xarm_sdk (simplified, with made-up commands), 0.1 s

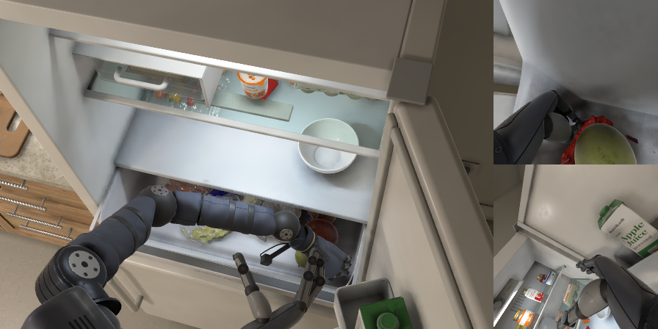R 396 12 1469, 43 90 10, 90 -42 -10, 96, tips 15 -12 123, 21 106 124, 4 106 125, -13 107 122, -28 104 102. L 612 137 798, 50 0 -87, -8 100 -4, 0, tips 14 -39 125, 17 -51 125, 6 -43 71, -10 -40 62, -21 -39 57. Camera 265 -317 2444, 15 45 -88, 88 -47 -9
right.set_servo_cartesian([396.1, 11.7, 1468.8, -47.5, -81.9, -67.7])
right.set_gripper_position(850)
right.move_thumb(14.9, -12.0, 123.1)
right.move_index(21.1, 105.6, 124.2)
right.move_middle(3.9, 106.3, 125.3)
right.move_ring(-12.6, 106.7, 121.6)
right.move_little(-28.2, 104.3, 102.2)
left.set_servo_cartesian([612.4, 137.2, 798.3, -177.1, 29.9, -173.9])
left.set_gripper_position(0)
left.move_thumb(14.0, -38.8, 124.5)
left.move_index(16.6, -50.9, 125.5)
left.move_middle(6.1, -43.3, 70.8)
left.move_ring(-9.6, -39.9, 62.4)
left.move_little(-20.9, -39.3, 56.6)

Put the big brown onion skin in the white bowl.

right.set_servo_cartesian([396.3, 12.0, 1468.8, -47.6, -81.9, -67.7])
left.set_servo_cartesian([608.6, 141.4, 820.4, -177.0, 29.9, -173.8])
left.move_thumb(15.2, -44.8, 122.5)
left.move_index(17.6, -44.9, 123.5)
left.move_middle(6.1, -43.2, 68.6)
left.move_ring(-9.7, -40.0, 60.2)
left.move_little(-21.0, -39.8, 54.4)
